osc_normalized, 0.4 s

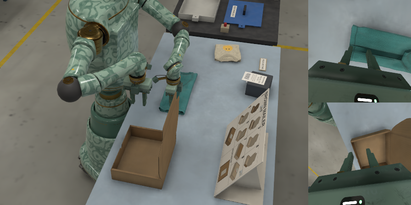R 295 -313 224, 1 0 -100, 100 4 1, 39. L 375 -74 51, 0 0 -100, -6 100 0, 41. Base. Camera 796 -1519 1366, -25 71 -66, 95 33 -1

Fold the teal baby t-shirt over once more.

[0.000, 0.000, 0.000, 0.000, 0.000, 0.000, 0.28, -0.002, 0.000, -0.051, 0.000, 0.000, 0.000, 0.26, 0.000, 0.000, 0.000]
